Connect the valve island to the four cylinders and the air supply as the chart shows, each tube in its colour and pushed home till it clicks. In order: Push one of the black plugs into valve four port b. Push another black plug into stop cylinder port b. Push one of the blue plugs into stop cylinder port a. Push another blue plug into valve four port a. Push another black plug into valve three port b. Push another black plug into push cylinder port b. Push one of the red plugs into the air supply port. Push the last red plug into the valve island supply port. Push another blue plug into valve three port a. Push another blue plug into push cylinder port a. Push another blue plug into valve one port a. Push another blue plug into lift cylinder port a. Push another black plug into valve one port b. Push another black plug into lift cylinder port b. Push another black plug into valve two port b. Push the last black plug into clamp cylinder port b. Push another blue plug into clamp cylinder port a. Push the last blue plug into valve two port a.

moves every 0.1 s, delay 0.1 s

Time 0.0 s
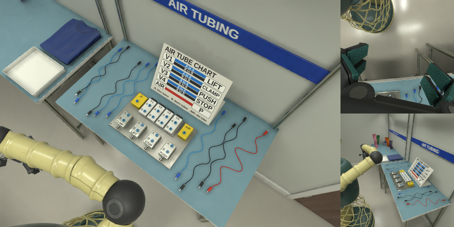C564 R357735311501600500450501586112e466666263

hold
B501500504
B504500513
B509500525
R500500501 B513500538
B517501550
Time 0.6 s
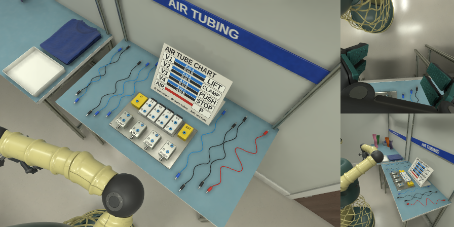C564 R353734312501600500445500584112e465666268

R499500500 B520501560
B523501566
R499500500 B525502572
B526502576
B527502576
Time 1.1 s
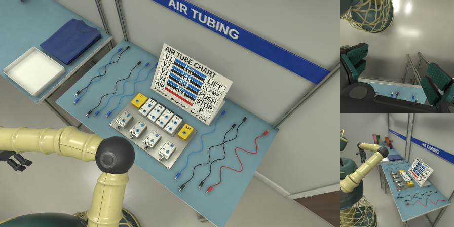C564 R334734313501600500425501566112e453666302

B526502574
B524502571
B522502565
B520501556
B517501546
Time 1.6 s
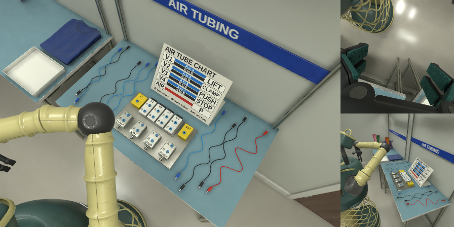C564 R318735309501600500410501545112e435666328

R501500500 B512501536
B508500523
R500500499 B504500510
R502499500
hold
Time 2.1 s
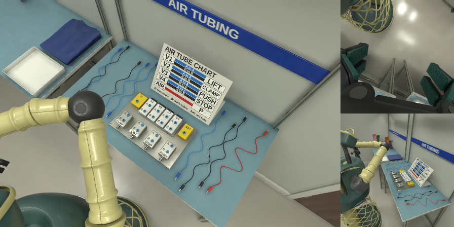C564 R313735307501600500407501538112e429666335

hold
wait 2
R500500500
hold
hold
R501494501501500499500
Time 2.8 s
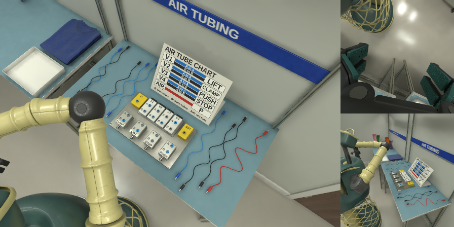C564 R313735307501600500407501538112e430667336

R505488504504500498500e501492496
R517488514513499494500e504488494
R530493524522499490500e505481489
R539502530526499487500e508471483
R544509532526498486500e509463477
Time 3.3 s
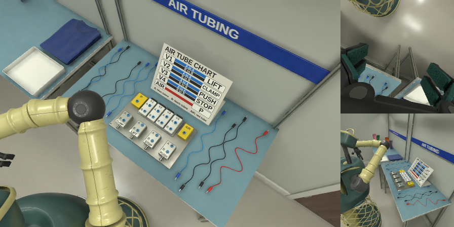C564 R325731317514595527407503537112e432658331

R544511529522498488500e509461473
R541511524517499490500
R541512523515500490500
R547514526515500489500
R554515527514499489500
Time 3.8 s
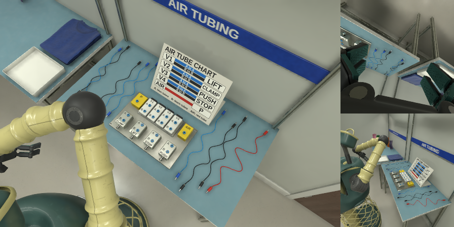C564 R346737329529579554407509537112e437645322

R559514525512499490500
R560514523509500491500
R560514521507501491500
R561513519504501491500
R562512517502501492500e537499496
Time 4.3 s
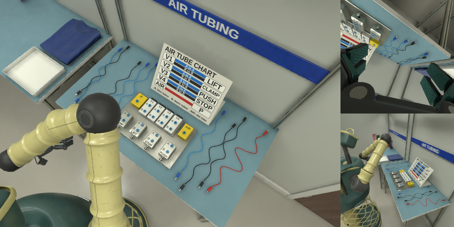C564 R377745342541562567409518538112e449640317

R562512515501502494500e541502496
R563512513499503495500e544502494
R563512510497504495500e547502492
R563511507495504496500e550504489
R564511505494505497500e554506486
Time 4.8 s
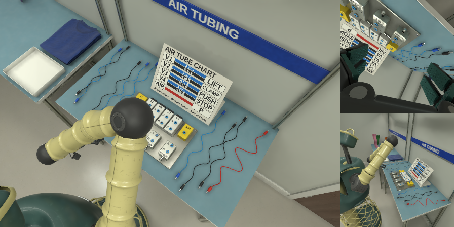C564 R411751348550559564413528541112e472640314

R563511503492506499500
R562511500491507500500
R561510496489508502500
R560510492488509504500e562513470
R557509488487510506500e562517466
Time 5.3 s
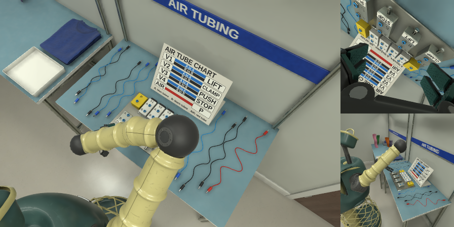C564 R444757348555569547418534546112e503644302

R554508485486511507500e560518462
R550507481485512509500e557520458
R548507479484512511500e555523454
R546506477483512513500e553526452
R544506475483513514500
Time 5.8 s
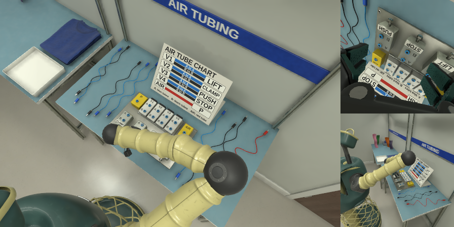C564 R474761336545589511422533553112e541658274

R541505473483513516500
R539505472482512517500
R537505471482512519500
R536505471482512520500
R535505470481512521500
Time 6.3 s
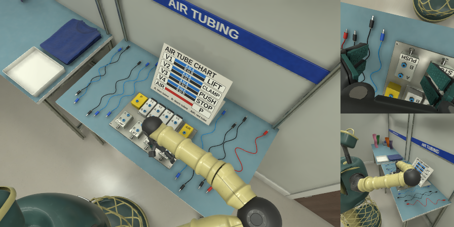C564 R493764322515596478425526561112e559672251

R534505469480511523500
R532506470480509525500
R530507471481508526460
R528508472481507526460
R525510473481505527460
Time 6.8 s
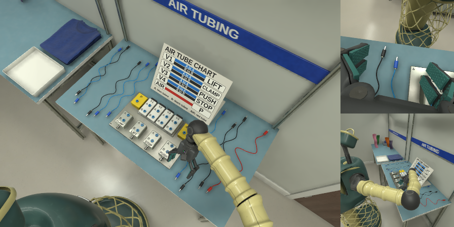C564 R510767306466579448427512567102e570694227

R520514475482503526460
R514519478484501523469
R506521484489500516500
R501520489493500509500
R498512494497500504500
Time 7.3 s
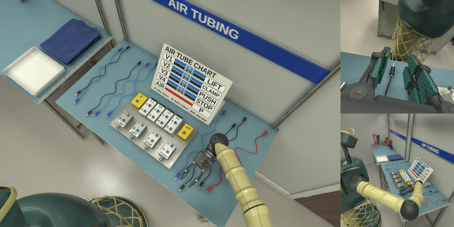C564 R518777294438542434427500569038e574709221

R498506497
hold
hold
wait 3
R499499501
hold
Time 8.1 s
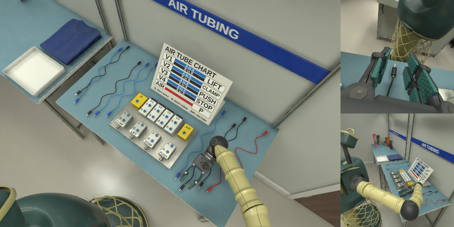C564 R518779293437541434427500569038e574710222

hold
R496505498499499500491
R493511496499498500489
R492516496
R493517496500499501497
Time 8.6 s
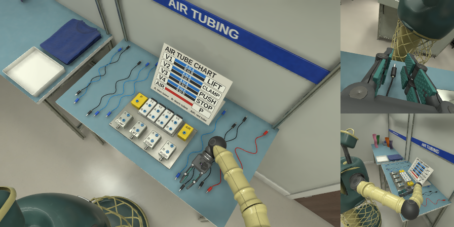C564 R516781292438540432426500568027e574710223

R495515497
R498512499
R499508500
R499505500
hold
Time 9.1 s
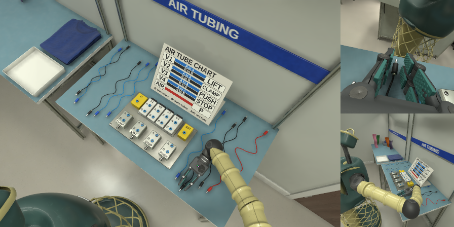C564 R514789291438539432426499567024e574712226

R500501500500500500503
hold
hold
R499499500
R499499500500500500503
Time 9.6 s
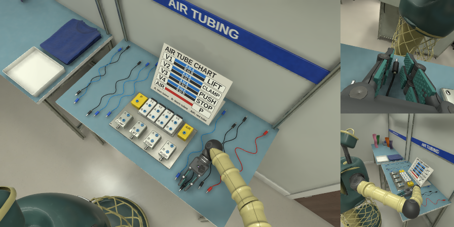C564 R515789291438539432426499567024e574712226

R499499501500500500496
hold
R499500500
hold
hold
R500501500
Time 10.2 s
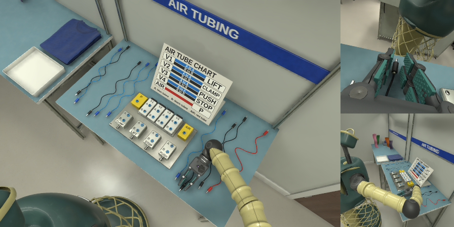C564 R514789291438539432426499567023e574712226

R500502500
hold
hold
R499501500500500499477
hold
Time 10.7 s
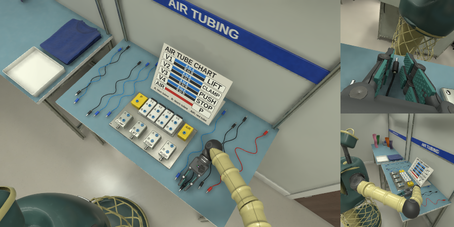C564 R514790291439539432426500567023e574712226

hold
hold
hold
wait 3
R500494500
R500485502501500498500
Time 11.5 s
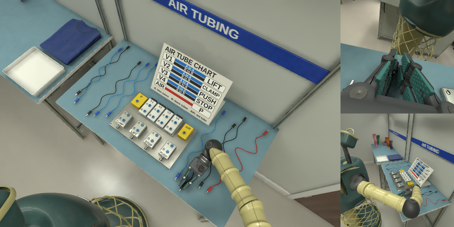C564 R514789291439540432426500567012e574712226

R499468509504502493500
R499456517507504486500e498484485
R497457527510507479500e497479489
R495466537512509473500e495474502
R493476543513509471500e493468514
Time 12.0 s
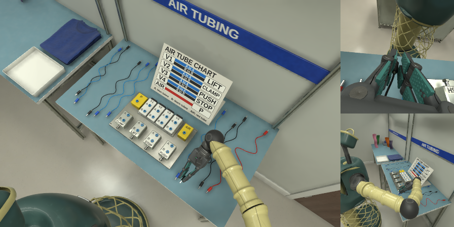C564 R514770303449566445434512574012e572702222

R491483546513509471500
R488487548513510471500
R486490549512511472500
R485492550513512473500
R484493550513512474500
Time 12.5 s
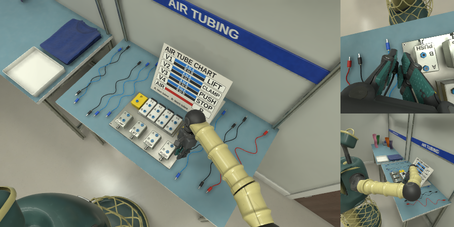C564 R509764326481592466457523587012e567685236

R483492548513513475500
R482492546514514476500
R481490544514515477500
R480488540513516478500
R480489535511516480500
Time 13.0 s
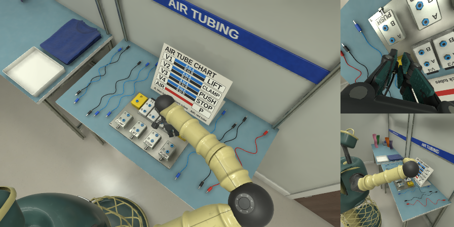C564 R500758353523597490495512599012e546659265

R482494529510514483500
R487505520507511488500
R492514512504507493500
R497514505
R499508501
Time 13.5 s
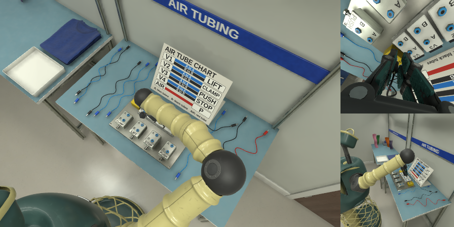C564 R494760363540591494513501599012e533651279

hold
hold
hold
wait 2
R500500499
hold
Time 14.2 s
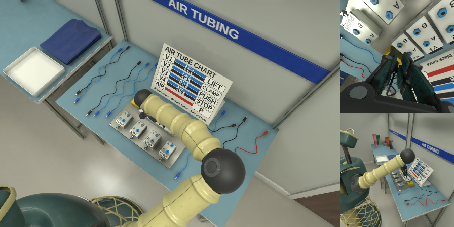C564 R494761363540591494513501599012e533652281

hold
R500500500
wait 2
R498507501
R496514501
R496519501
R497519501
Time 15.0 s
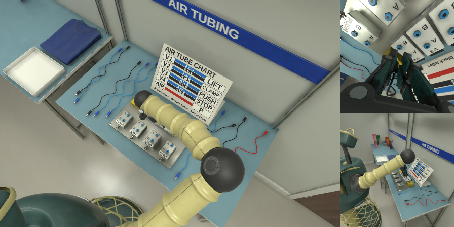C564 R493766363540591494513501599012e532654283

R499515500e501509508
R499511500e502508506
R499509500500500500500
R499507500
R500506500
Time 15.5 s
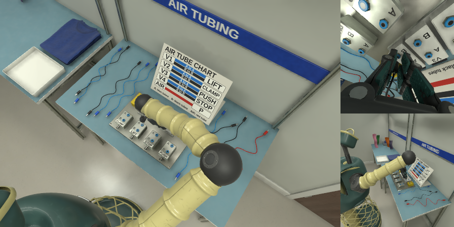C564 R493772363540591494513501599012e533657286

R500506500
hold
hold
hold
R500505499
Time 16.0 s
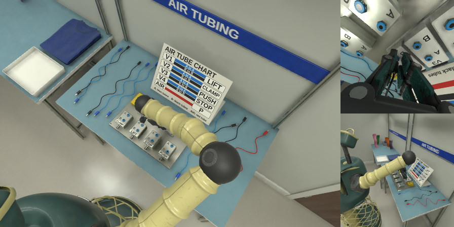C564 R492774363540591494513501599012e533658287

R500508500
R500510500
R500511500
R500512500
R501510500
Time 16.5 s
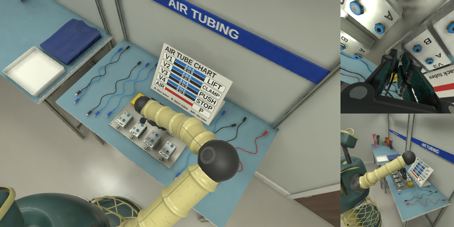C564 R492777363542591494513500599012e532658290

hold
hold
R501511499
R501513500
hold
hold
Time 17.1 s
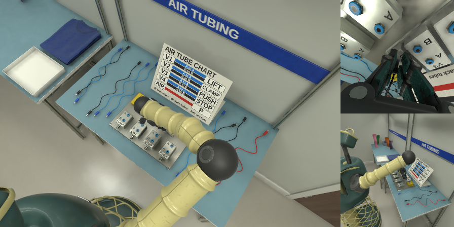C564 R492777363543590494513500599013e531659290

hold
hold
R500504500
R500500500500500502514
R500499500500500502510
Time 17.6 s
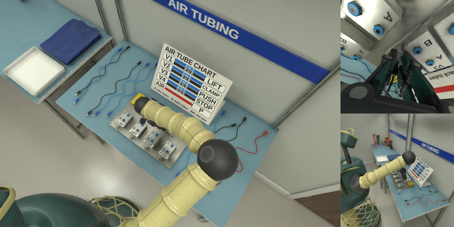C564 R492778363542591494513501599016e532659290

hold
hold
R499499500
R498494500
R497484500500501501500
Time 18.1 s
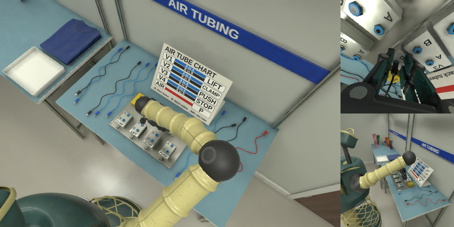C564 R492777363540591494513501599023e532659289

R498466500502504504500
R500451500504508508500
R508447500506513513500
R517451500509518516500
R527461501512523516500
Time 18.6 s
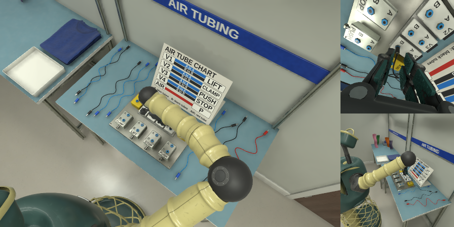C564 R495753363523597497532495594023e541654270

R532469501514525515500
R536477502515527513500
R538484502516528510500
R540490503517529508500
R541494503517530506500
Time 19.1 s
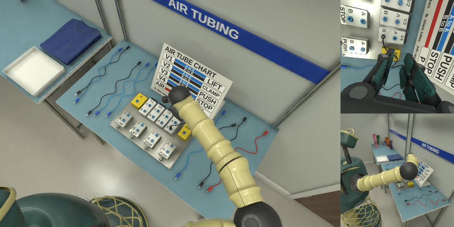C564 R512742364506598517572484567023e553660248

R542497502516530504500
R543499502516529503500e513515468
R544502502516529503500e512517471
R545504501517529502500
R544505500517529501500
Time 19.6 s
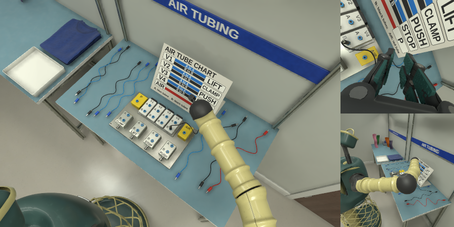C564 R538742365516589543597479507023e561670226

R542506500517528501500
R540509500518528500500
R539511500518527499500
R536514501517527498500e508518499
R533517502517526497500
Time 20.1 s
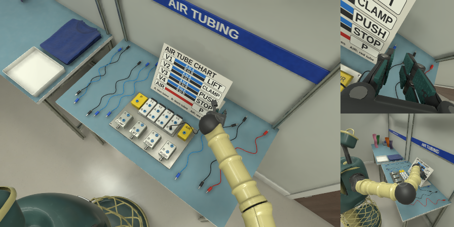C564 R559746365539574555589486457023e564676220

R530521504516526494500
R527525505515527493515
R523530508514527491500
R520535510513527490500
R517539511511524490500
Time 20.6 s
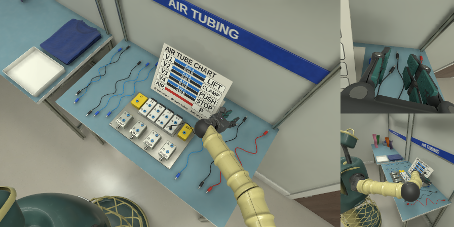C564 R574760367571554545556496417038e566683232

R514540511508520491500
R511535508505514493500
R507528506502507496500
R503517503500503498500
R500507501500501499500
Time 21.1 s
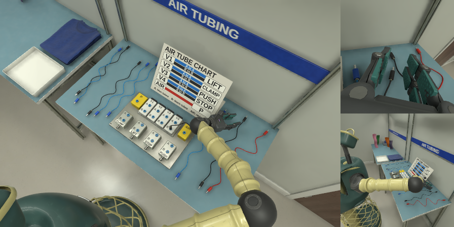C564 R582778371587541528531500405038e564689257

R499502500
hold
hold
R501505501500500500491
R503511501500500500489
R505516500500499500500
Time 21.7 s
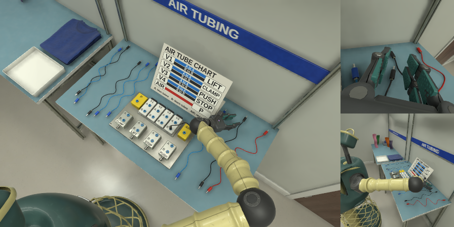C564 R582780371587540528531500405034e564691260

R505519500
R503518499
R500514500500499500496
R499510500
R500506500500500500500
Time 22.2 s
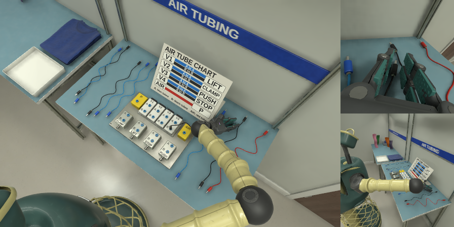C564 R584789371587540529532500405023e564696262

R500503500
hold
R500502500500500501477
hold
hold
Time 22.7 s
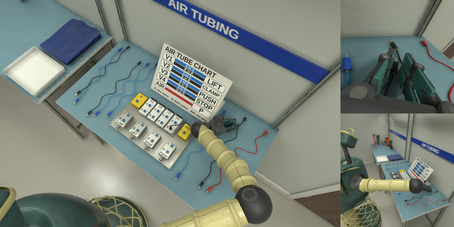C564 R584790371587540529532500405013e564696262

R499502501500500500500
hold
hold
R499495501500499501500
R499486499499498502500
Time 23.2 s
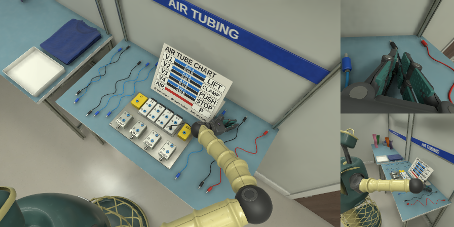C564 R584790371587540529531500405012e564696263

R499469494498496506500
R497455487495492510500
R494451483492487514500
R490454482489483516500
R484460485487480517500
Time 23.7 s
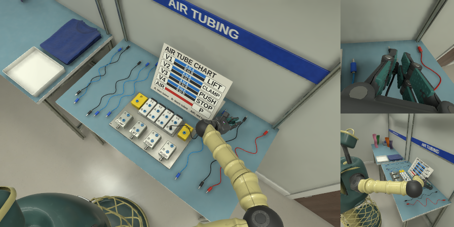C564 R583773367576554535543499410012e567688243

R478465488485479516500
R469469492484477513500
R461471495483475511500
R455475498483474509500
R450479500482474507500
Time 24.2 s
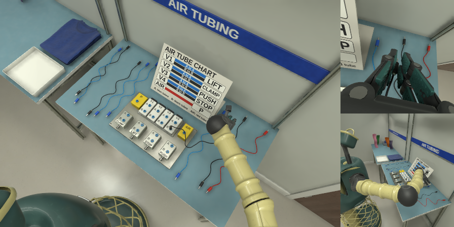C564 R566754361539583541579492440012e566680222

R446483501482473505500
R443485502483472503500e491482522
R442488500484472502500e490483525
R441491498483471500500e488482528
R441493496483471499500
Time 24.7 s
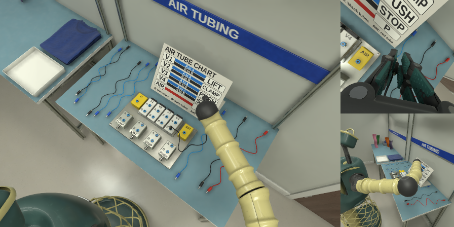C564 R538746361516595527598486489012e560669234

R442494494484471498500
R444496491484471497500
R445499488484470496500
R446501487484470495500
R447503486485470494500
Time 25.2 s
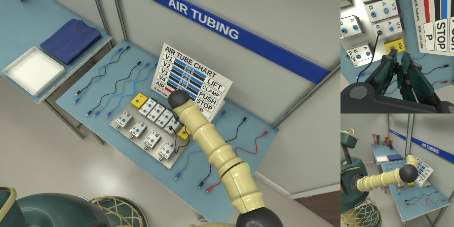C564 R508744357513599506587485546012e551659250

R448505485486470493500
R451507485486469492500
R453511486487469492500
R455515488488470491500
R460521490490471491500
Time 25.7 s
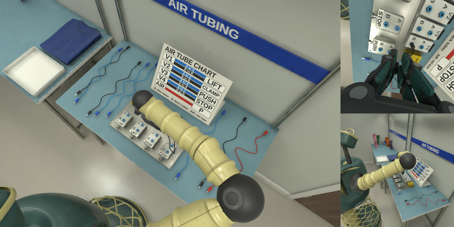C564 R484747350526596493551492586012e541652266

R466526492492474492500
R478527495495482495500e485505530
R488525497497490498500
R496517498499496500500
R499508499500499500500
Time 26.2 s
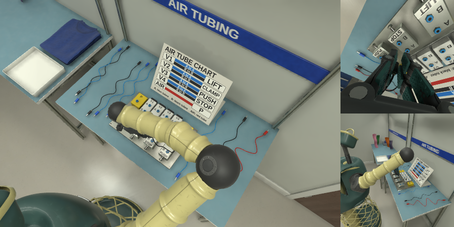C564 R469761346541591494512501599012e529652285

R499502500
hold
hold
hold
hold
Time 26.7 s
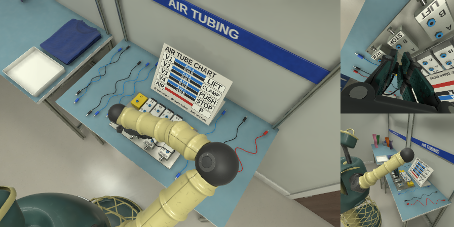C564 R469762346541591495512500599012e529652285

R500506500
R499514500
R499519500
R499519500499500500500
R499515500
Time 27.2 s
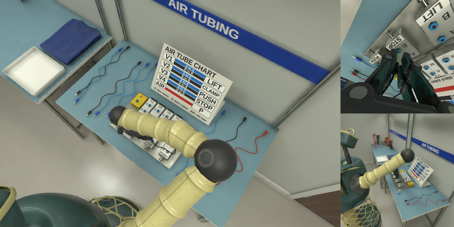C564 R469768346541591494512501599012e529654288

R499511500
R500508499
R500507499
R500506500
R500505501
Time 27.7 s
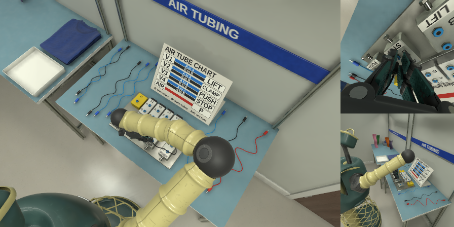C564 R468773346541591494512501599012e529657291

R500503500
hold
hold
R500501500
R500504500
R500508500
